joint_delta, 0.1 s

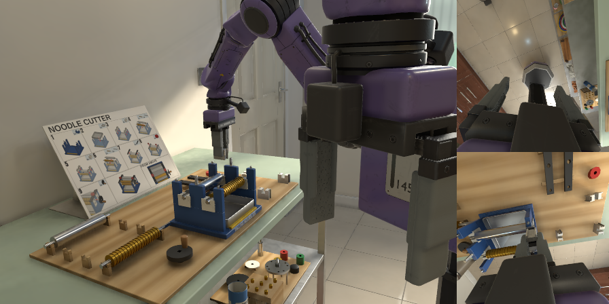R joints 145 6 -79 113 59 -70 -22, 210 -606 175, 0 -1 -100, -85 -53 0, 19. L joints 151 32 51 97 -8 -107 80, 462 158 317, 0 0 -100, 0 -100 0, 94. Torso joints 744. Base. Camera 673 349 456, -44 -86 -26, -89 46 -4

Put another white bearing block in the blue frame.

R497502512504503512499481 B500500500
